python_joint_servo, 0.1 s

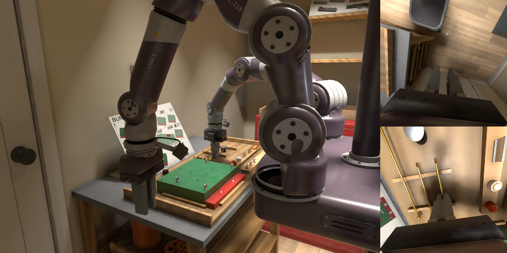R joints 26 61 17 60 0 43 -116, 521 -412 47, 0 0 -100, -100 -1 0, 3. L joints 17 10 26 120 0 25 -11, 340 273 179, -1 0 -100, -11 99 0, 20. Torso joints 764. Base. Camera -47 684 494, 52 -82 -24, -84 -54 -3
right.servo_j([0.450, 1.058, 0.292, 1.042, -0.003, 0.749, -2.024])
right.gripper.move(0.003)
left.servo_j([0.297, 0.166, 0.450, 2.091, -0.003, 0.438, -0.186])
left.gripper.move(0.020)
torso.move(0.764)
base.move(0.000, 0.000, 0.000)

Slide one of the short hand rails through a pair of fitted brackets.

right.servo_j([0.436, 0.987, 0.294, 1.087, -0.003, 0.775, -1.940])
right.gripper.move(0.000)
left.servo_j([0.298, 0.165, 0.451, 2.093, -0.002, 0.436, -0.188])
